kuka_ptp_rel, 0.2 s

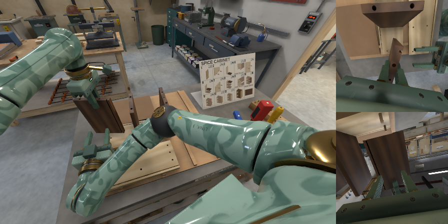R joints 73 -10 -116 83 62 -157 4, 492 43 1048, 96 -28 -2, 28 96 0, 50. L joints 91 -5 -72 39 119 -123 -37, 580 9 1119, -2 -3 -100, -85 53 0, 16. Torso joints 413. Base. Head -30 45. Camera 113 -40 1452, 61 -35 -71, -50 -87 0

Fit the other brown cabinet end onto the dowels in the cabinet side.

R: PTP_REL {A1 -0.01, A2 -0.22, A3 -0.39, A4 -0.40, A5 -0.10, A6 0.52, A7 -0.04}
L: PTP_REL {A1 1.17, A2 0.96, A3 -4.64, A4 1.01, A5 2.46, A6 3.56, A7 15.18}
L: GRIP(0.0)
SET_torso({t1 1.7})
